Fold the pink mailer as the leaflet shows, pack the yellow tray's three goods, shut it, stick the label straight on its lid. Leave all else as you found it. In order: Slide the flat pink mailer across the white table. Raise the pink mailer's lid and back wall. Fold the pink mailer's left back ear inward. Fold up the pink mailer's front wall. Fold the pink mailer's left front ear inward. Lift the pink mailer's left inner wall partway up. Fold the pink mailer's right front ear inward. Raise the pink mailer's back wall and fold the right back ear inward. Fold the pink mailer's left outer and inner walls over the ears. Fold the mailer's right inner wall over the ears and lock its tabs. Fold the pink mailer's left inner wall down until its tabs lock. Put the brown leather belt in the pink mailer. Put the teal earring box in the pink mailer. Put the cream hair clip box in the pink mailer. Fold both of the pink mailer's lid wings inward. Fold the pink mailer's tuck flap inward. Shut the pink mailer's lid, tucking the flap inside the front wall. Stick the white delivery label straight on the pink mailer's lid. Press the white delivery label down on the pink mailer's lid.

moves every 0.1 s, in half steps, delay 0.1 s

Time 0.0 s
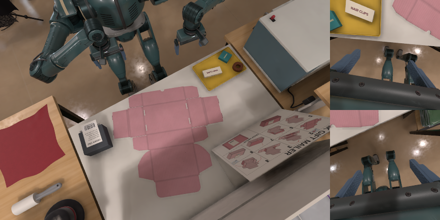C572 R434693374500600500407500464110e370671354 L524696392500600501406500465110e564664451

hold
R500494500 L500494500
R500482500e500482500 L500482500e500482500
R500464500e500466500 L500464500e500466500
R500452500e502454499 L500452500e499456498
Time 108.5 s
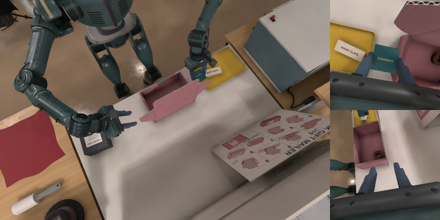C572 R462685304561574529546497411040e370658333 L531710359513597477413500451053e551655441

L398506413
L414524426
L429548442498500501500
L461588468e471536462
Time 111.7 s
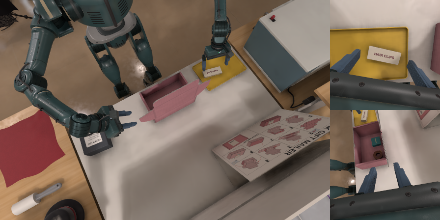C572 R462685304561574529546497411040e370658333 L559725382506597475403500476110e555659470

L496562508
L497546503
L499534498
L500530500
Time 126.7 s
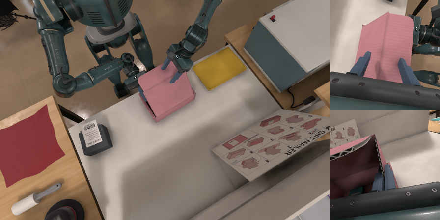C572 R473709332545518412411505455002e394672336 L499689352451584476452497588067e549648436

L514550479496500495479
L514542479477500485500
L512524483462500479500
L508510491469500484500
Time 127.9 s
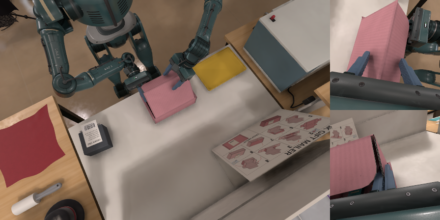C572 R473708331543519412410503457002e394672336 L501695350448583482452489587069e548651432

hold
R500500500502500499518
hold
L500502500
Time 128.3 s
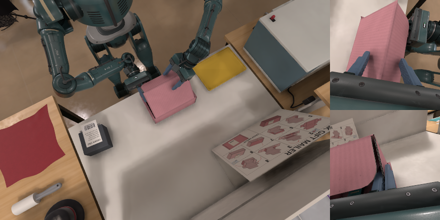C572 R473708331543519412410504457016e394672336 L500695350448583482452489587069e548651432

hold
R498500504
R487496526e506500501
R476490550e510504502
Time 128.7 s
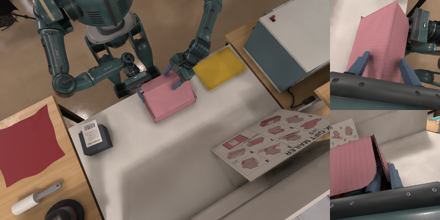C572 R472708332543519412410504457020e394672337 L500695350448583482452489587069e548651432

R471486562e514508504
R466488553500500500480e508508504
R451492509503496503500e461486488
R439498460509490508500e405460475
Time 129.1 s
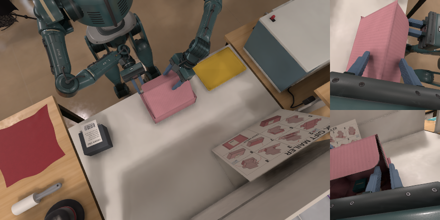C572 R466706343544520412410504456014e393672336 L500695350448583482452489587069e548651432

R454508434522474518500e362432473
R479522440536460528500e354418485
R495526447542454530500e366424503
R498528450545452530500e377452517
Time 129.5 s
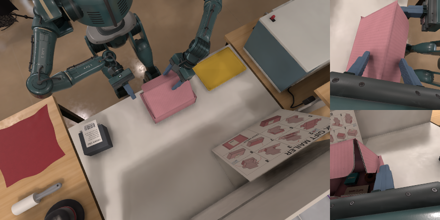C572 R458709332556542428421502439000e366658333 L500695350448583482452489587069e548652432

R501524453540454527500e413464519 L497504500e499500498
R502518462533460522500e456458513 L494506499497500497500e500494503
R508514468527466517500e495444504 L492508499496500498500
R506514469524468517500e518436500 L490508498495500497500
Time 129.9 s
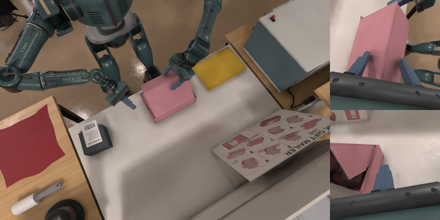C572 R458713323563567461442508419000e354649336 L500696350449584481452490587069e548651433

R510510471516470510500 L489506496
R512508477507472502500 L490506498496500498500
R515508480500472497500 L492506499496500498500
R516508479497472497500e520496496 L492506499496500498500
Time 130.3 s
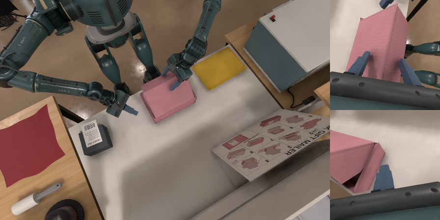C572 R461716317567573483462514409000e359639336 L498697350450584478452494587069e548650433

R519508479497472497500e508528494 L492506499496500498500
R520508481499470496500 L492504499
R522510477498466494500 L490504498496500498500
R527512473497458493500e506604495 L489506496495500497500e502502499
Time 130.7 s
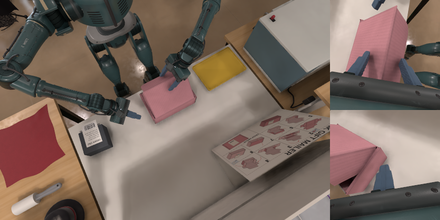C572 R465717312571570497483513402000e360650334 L496697349451584476452497588069e548651433

R528512472497456493500e524604498 L487508497495500497500e503504500
R527514470497454493500e548588499 L489508499495500497500
R531510472497454493500 L487506497496500498500
R533510473495454491500 L489506499496500498500
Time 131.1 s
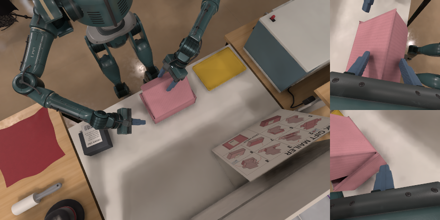C572 R471720306572567519516511402000e370668334 L494699349453584473452501588069e548651433

R535512477495456491500 L486508499493500498500
R556520499496464485500 L485510497492500496500
R581526527498476481500 L482510497492500496500
R596532545496482480500 L486508499495500497500
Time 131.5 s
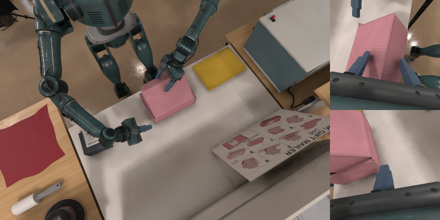C572 R480723305571561536540507409000e391675337 L491700349455584469452506587069e548651433

R596530548496486480500
R565520535499492486500
hold
R502500499
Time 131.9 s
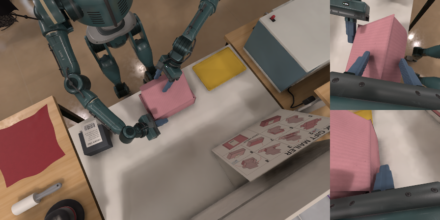C572 R496728313574553541548501412000e405680342 L490701349456584468452508587069e548651433

hold
hold
R493500501499498498500
R486500501 L500502497499500498494
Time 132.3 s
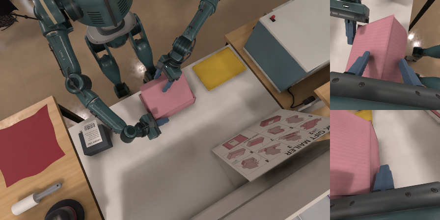C572 R496728313574553541548501412000e404680342 L490701349456584468452508587069e548651433

R487500500500498500500 L498508494489500493500
L497514490476498486491
L496516488469498484500
L497516490468498482497
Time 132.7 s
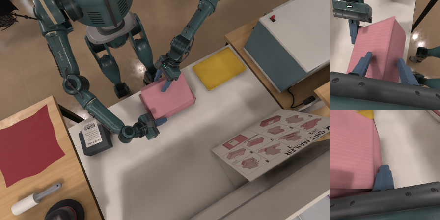C572 R494728313574553542549500413000e402680341 L489702348461582459452520585058e549652435

L498516491466498481500e506500513
L499516496466498481497e506504513
L499520498468500482500e508516516
Re497496497 L498524504470500486500
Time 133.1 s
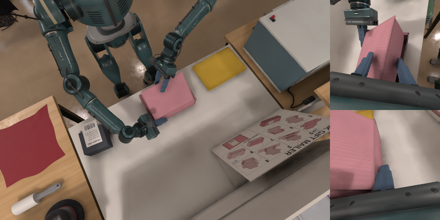C572 R494728313574553542549500413000e402680341 L489705347472575440456546577053e550653438

L495526507488500494500
L495522509511500507496
L496520508526500513500
R500502500 L497516505531500516500
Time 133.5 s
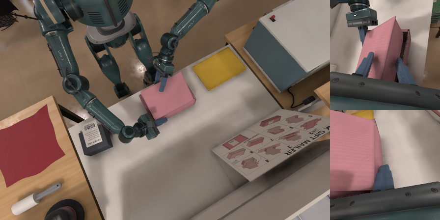C572 R494728313574553542549500413000e402679341 L488710348473573437457549576051e550654438

L497510503523500512500
hold
hold
hold
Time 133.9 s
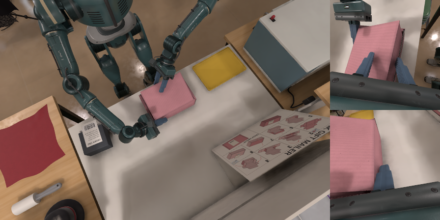C572 R494728313574553542549500413000e402679341 L487711349468578446454537581050e550653436

R467480465499506508500 L500506503513500507506
R432460432500514518500 L499508506526502513511
R406448422498524530500 L497506505531502516500
R405452443501530536500e403434466 L495506507531502516506
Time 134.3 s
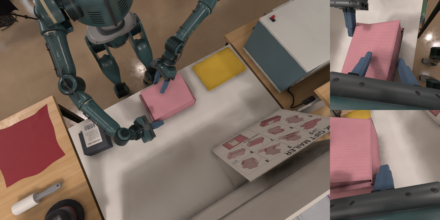C572 R485723305572559537543504410000e392674336 L487712350463581455453525584061e549653434

R416460473501538527500 L496508508527502514500
R430472500503542516500 L497512505520502512500
R439482516503544507500 L497516505519500510500e494506487
R440480521504548505500 L497518505518500509500
